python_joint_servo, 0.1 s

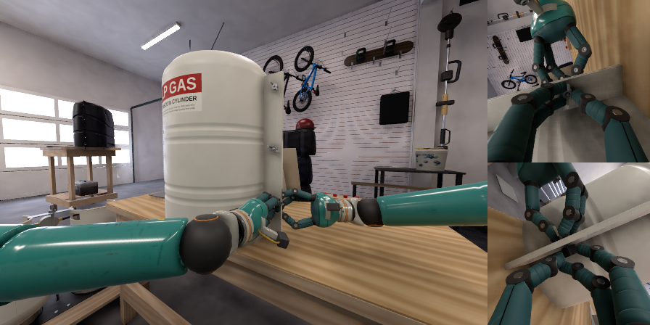R joints 70 64 -53 72 0 56 84, 612 -162 705, 25 97 0, 35 -9 93, 0, tips 0 -12 144, 12 18 146, -12 -8 141. L joints 80 33 -69 104 -31 -46 67, 580 -129 709, 77 -62 -11, 10 29 -95, 5, tips 0 12 146, 12 -10 147, -12 -10 146. Torso joints 265. Base. Head -6 3. Camera 175 -10 856, 99 -11 -5, -11 -99 0
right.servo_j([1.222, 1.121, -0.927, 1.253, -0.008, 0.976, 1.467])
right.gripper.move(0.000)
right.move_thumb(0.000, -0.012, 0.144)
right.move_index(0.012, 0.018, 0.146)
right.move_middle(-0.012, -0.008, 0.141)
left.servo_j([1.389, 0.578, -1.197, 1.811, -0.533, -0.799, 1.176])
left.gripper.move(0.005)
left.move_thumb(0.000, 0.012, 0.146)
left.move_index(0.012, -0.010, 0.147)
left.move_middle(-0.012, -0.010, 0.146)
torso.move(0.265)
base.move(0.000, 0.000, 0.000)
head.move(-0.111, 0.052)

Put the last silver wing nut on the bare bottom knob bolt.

right.servo_j([1.222, 1.122, -0.927, 1.256, -0.009, 0.973, 1.466])
right.move_thumb(0.000, 0.011, 0.132)
right.move_index(0.012, -0.013, 0.131)
right.move_middle(-0.012, -0.018, 0.135)
left.servo_j([1.389, 0.576, -1.196, 1.808, -0.532, -0.798, 1.177])
left.gripper.move(0.007)
left.move_thumb(0.000, 0.014, 0.146)
left.move_index(0.012, -0.011, 0.147)
left.move_middle(-0.012, -0.011, 0.146)
